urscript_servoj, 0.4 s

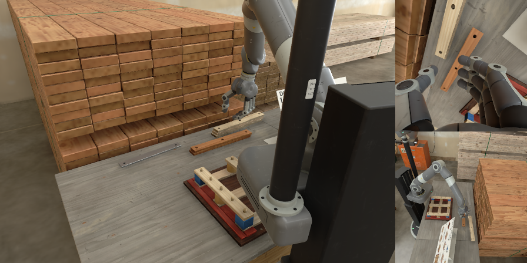R joints -18 40 -30 102 28 50 88, 641 -14 142, 12 13 -98, -72 -67 -18, 44, tips 0 -65 176, 30 2 172, 0 2 172, -30 2 172. Torso joints 855. Base. Camera -466 428 701, 85 -20 -48, -23 -97 0
servoj([-0.3109, 0.6938, -0.5233, 1.7858, 0.4902, 0.8752, 1.5278])
rq_move(181)
set_thumb([0.000, -0.065, 0.176])
set_index([0.030, 0.002, 0.172])
set_middle([0.000, 0.002, 0.172])
set_ring([-0.030, 0.002, 0.172])
set_torso([0.855])
set_base([0.000, 0.000, 0.0000])

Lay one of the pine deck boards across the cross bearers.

servoj([-0.2946, 0.8841, -0.5877, 1.5689, 0.5893, 0.8970, 1.7982])
rq_move(182)
set_index([0.030, 0.003, 0.172])
set_middle([0.000, 0.003, 0.173])
set_ring([-0.030, 0.003, 0.172])
set_base([0.000, 0.000, -0.0002])
